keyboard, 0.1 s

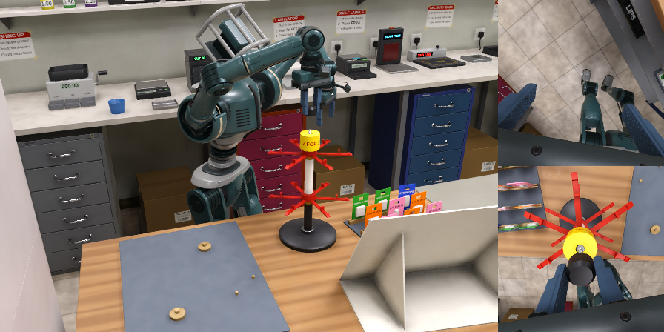R 170 453 1367, 0 100 0, -86 0 -51, 33. L 295 662 1870, 0 100 0, -53 0 -85, 110. Base. Camera 907, -1 42 91, 100 3 0

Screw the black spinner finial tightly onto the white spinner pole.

R> f12 w1 x33
